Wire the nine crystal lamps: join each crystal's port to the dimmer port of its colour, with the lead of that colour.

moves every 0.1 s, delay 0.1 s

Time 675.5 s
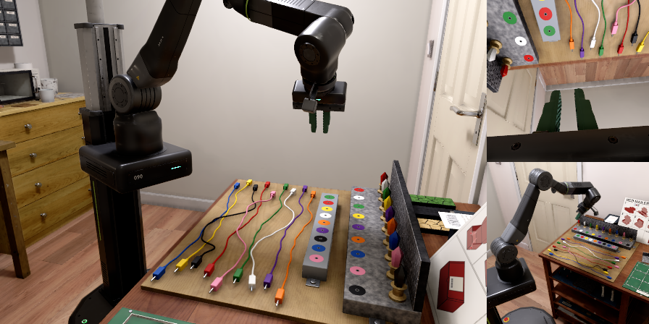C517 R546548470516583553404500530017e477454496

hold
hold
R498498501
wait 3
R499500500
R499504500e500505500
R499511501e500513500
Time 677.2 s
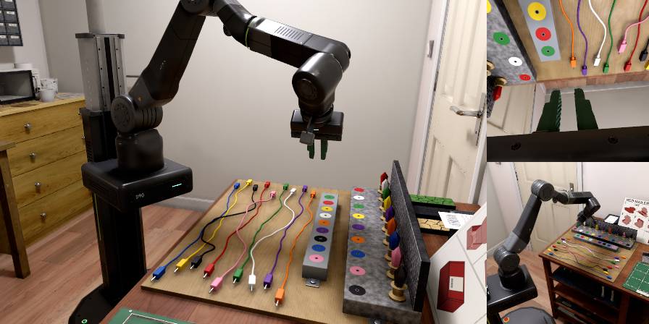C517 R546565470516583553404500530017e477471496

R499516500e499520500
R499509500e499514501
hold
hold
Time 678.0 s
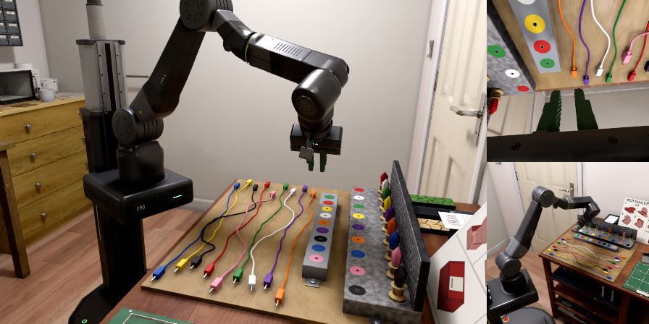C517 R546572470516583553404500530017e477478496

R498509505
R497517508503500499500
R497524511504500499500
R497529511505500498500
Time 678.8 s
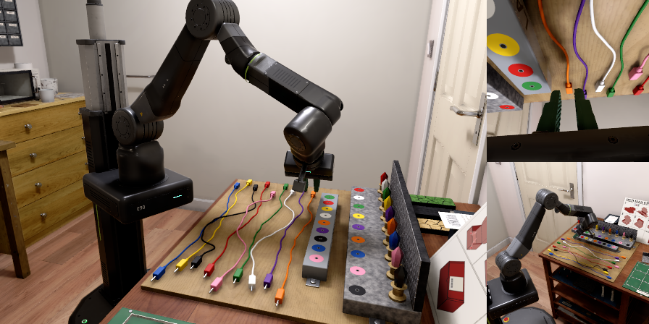C517 R544588477519577561404500529017e481483493

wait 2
R499499500
hold
R500500503502500500500
R501502507504500499500
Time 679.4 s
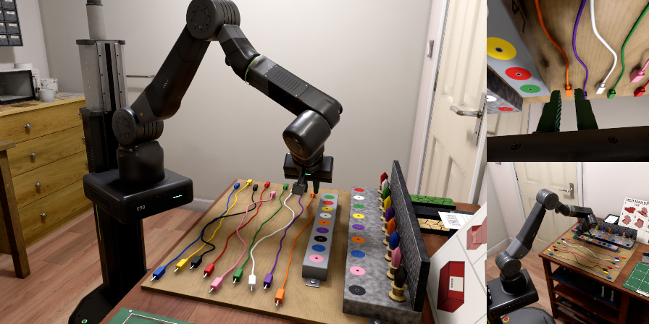C517 R544589477519577561404500530017e481484492

R503504512507500498500
R505505517510500497500
R506507520512500496500
R506508522512500496500
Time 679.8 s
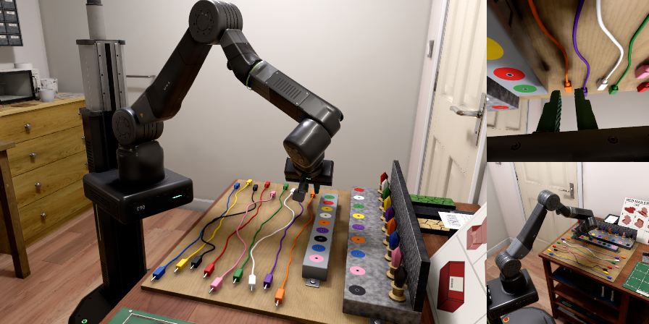C517 R546591482521569569404500530017e483487491

R505510519510500496500
R503512515508500497500
R501509510
R501506506
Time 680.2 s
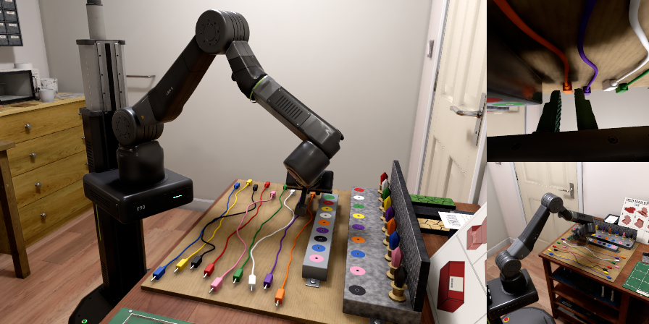C517 R548595490524557579404500530017e487493488

R500502503
hold
R499500500500500500483
hold
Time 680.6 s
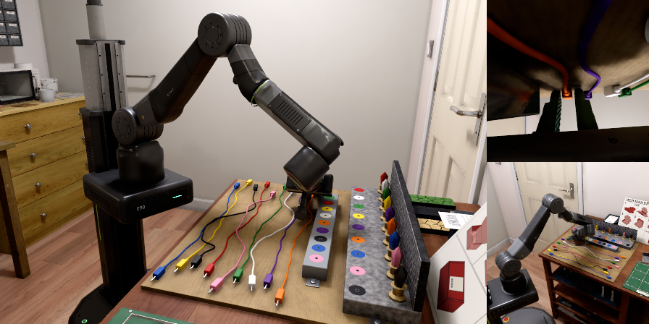C517 R549597491525556579404500530017e488494488

hold
hold
hold
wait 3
R499495498
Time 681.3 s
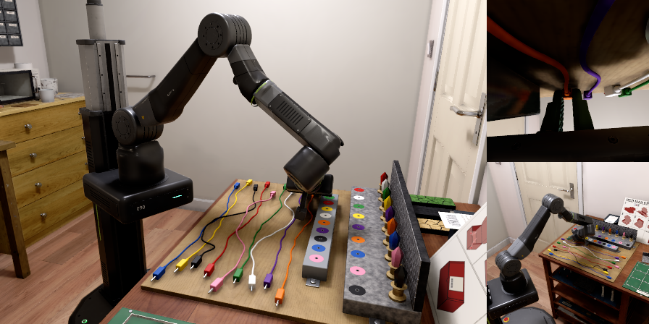C517 R549597491525556579404500530011e488494488

R498489495498500501500
R498481491493502504500
R498477489488503506500
R497475487485503508500
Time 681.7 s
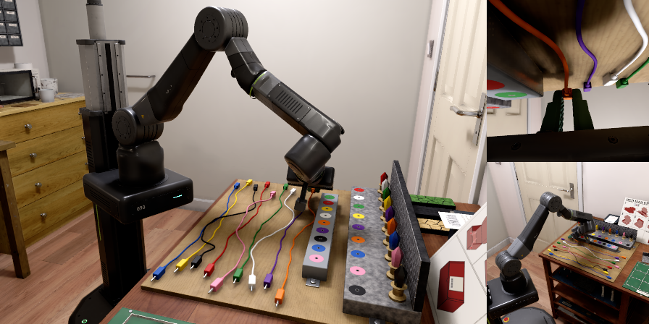C517 R548591488524562575405499531011e486490490

R496476485484504509500
R496477483484504510500
R495479481483504510500
R494482479483504509500
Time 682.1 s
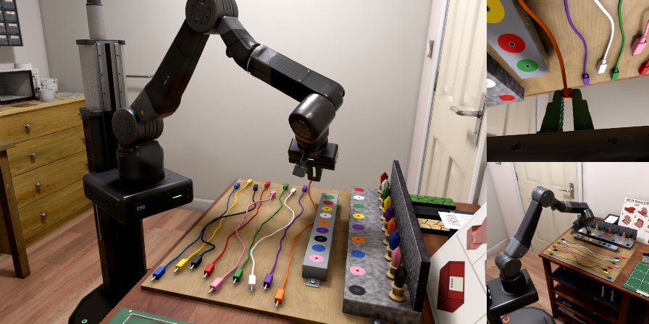C517 R547581481517581556408493538011e480480498

R494485478483504509500
R494489477484504509500
R493491478484504509500
R492493477483504509500
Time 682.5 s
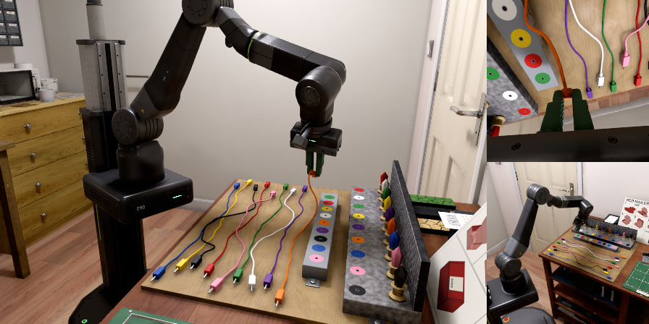C517 R544576471508594534411491545011e477475504

R493495477483504509500
R493497477483504509500
R493497477483504510500
R493497478484504510500
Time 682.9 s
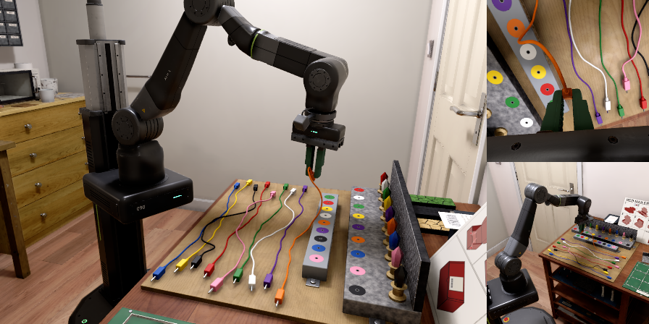C517 R541574461495599509416491553011e478475507

R493498478484504509500
R493498477483504509500
R495498477483504509500
R497499477483504509500
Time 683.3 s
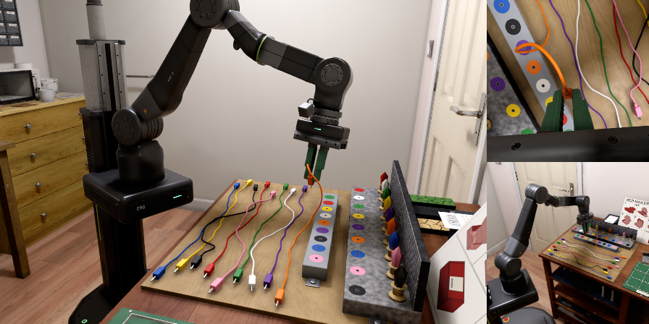C517 R539573451481597485420493560011e481477508

R500500477483504509500
R506501479484504509500
R511505481485504509500
R513517485489502506500
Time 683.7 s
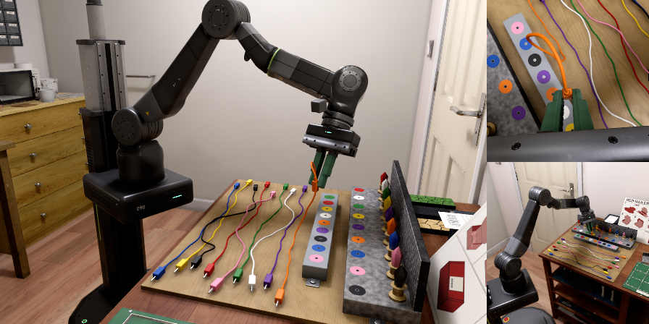C517 R541573441466587465425498566011e489483507

R512527489494501503500
R506525494
R501518499
R499508501
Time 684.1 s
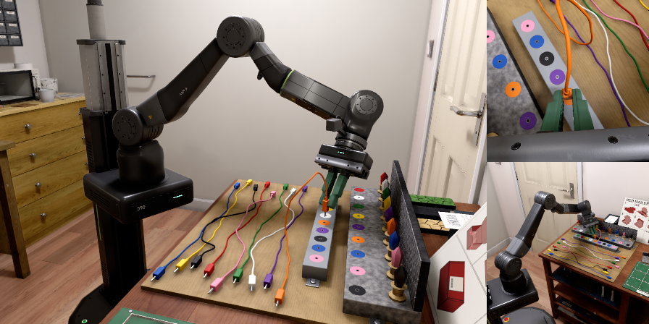C517 R545583437461582458426500568011e498494505

hold
hold
R498499500
hold
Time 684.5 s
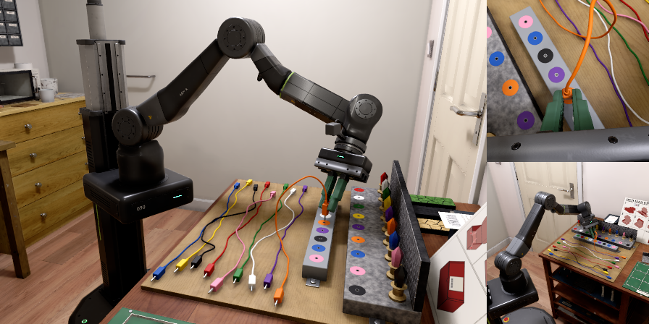C517 R545585437462582458426500567011e498495505

hold
hold
hold
hold
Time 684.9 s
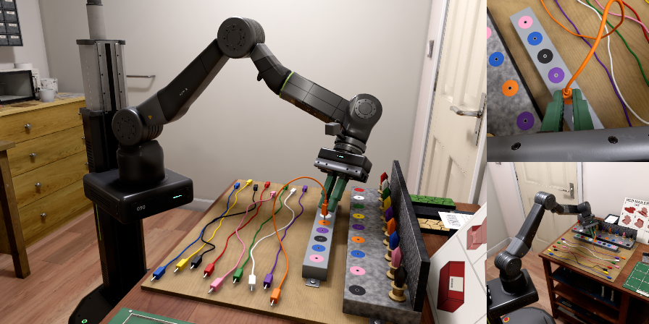C517 R545585437462583458426500567011e498495505

hold
R499499499
R498499498
R498500499
R499501500
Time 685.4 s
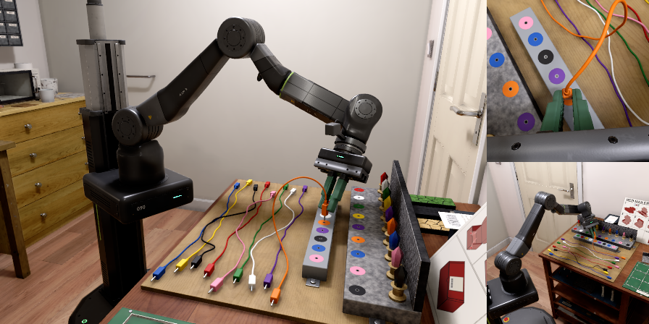C517 R545585437462583458426500567011e498495505

R499503500
R499504500
R499506500
R499506500
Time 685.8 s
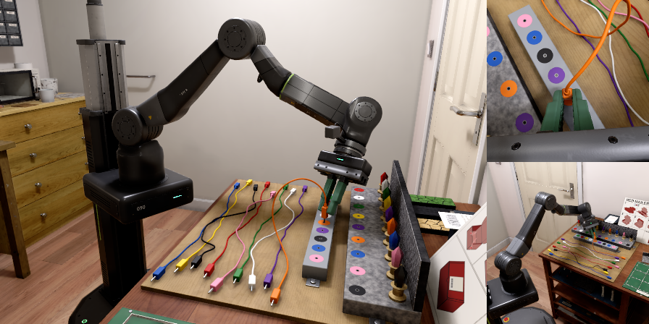C517 R545587437462582458426500568011e499495504

R499505500
hold
hold
R499503500
R499506500
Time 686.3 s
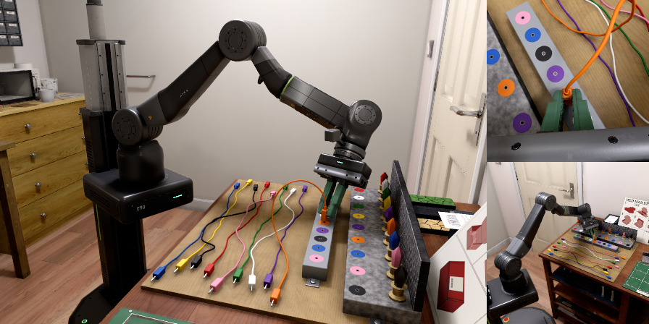C517 R545588437462582458426500568011e499496504

R499508500
R499509500501500499500
R499509500
R499510500502500498500
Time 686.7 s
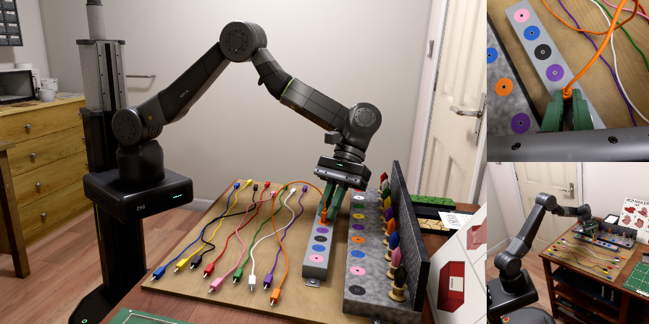C517 R545590437461582458426500568011e500497504

R499511500
R499510500
R499505500501500499500
R498501500500500500500
R498500500
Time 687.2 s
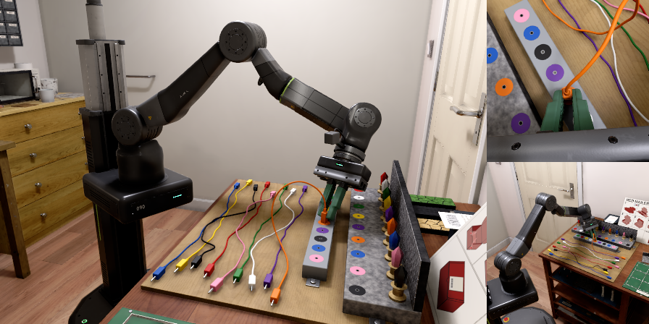C517 R545590437462582458426500568011e500497504

hold
hold
R499500500500500500510
R499500500500500500506
hold
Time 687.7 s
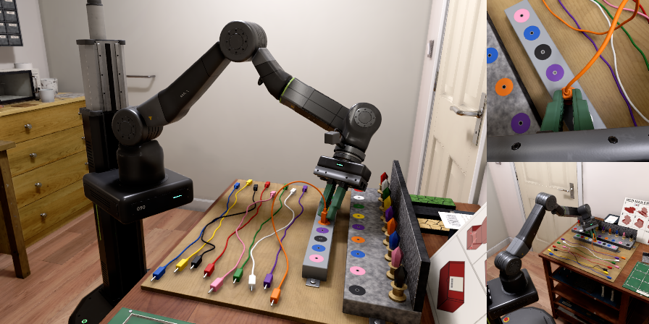C517 R545590437461582458426500568011e500497504

hold
hold
R498498500
hold
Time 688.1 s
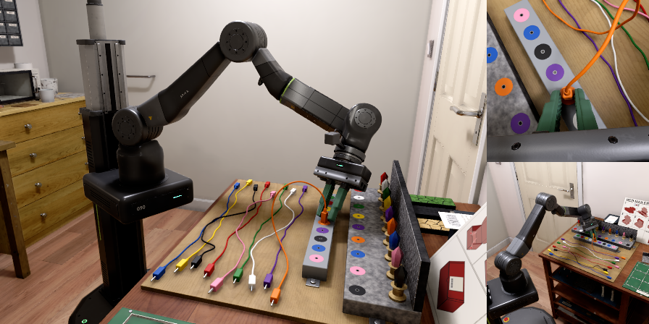C517 R545590437461582458426500568017e500497504

R499499500
hold
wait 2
R500493501
R501487502501500499500
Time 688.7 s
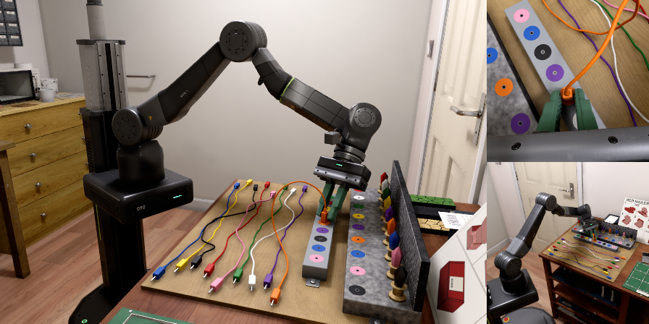C517 R545590437461582458426500568017e500497504

R502480505504499497500
R503475507508498496500
R502474509512497494500
R502475512515496492500
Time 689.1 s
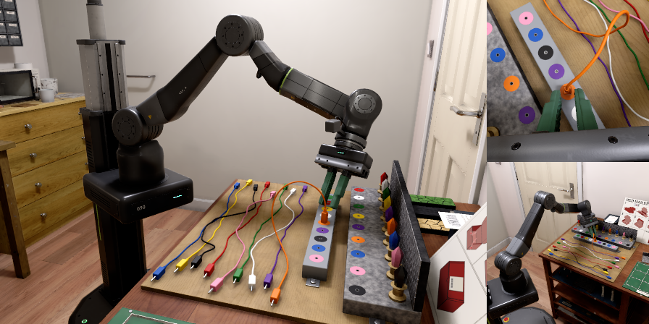C517 R546582439465586462425499566017e496493505

R501478516516495491500
R500482520516495491500
R498486523516496491500
R496490525516496491500
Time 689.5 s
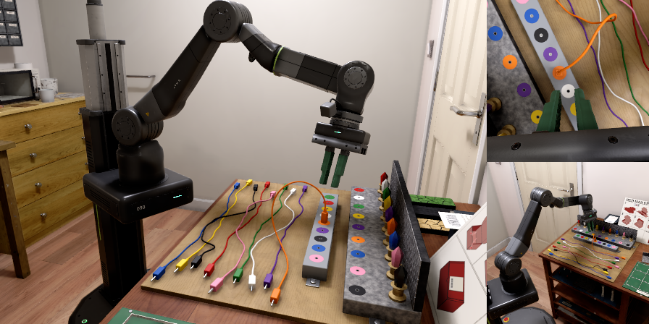C517 R547573446479596481420494560017e489484506

R496495527516496492500
R495498527516496492500
R495501527516496491500
R494501526516496491500
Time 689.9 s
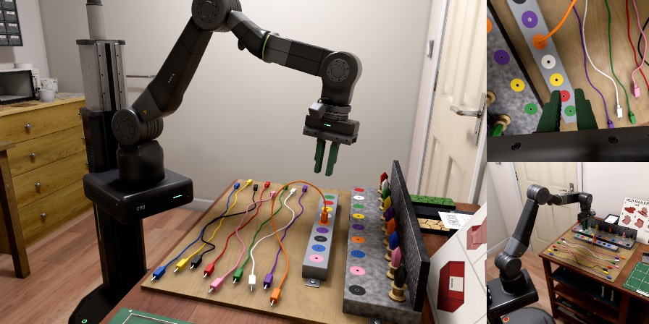C517 R546570457492600504416491553017e482478506

R494502527516496492500
R494503527516496492500
R495505526516496491500
R495507526517496491500
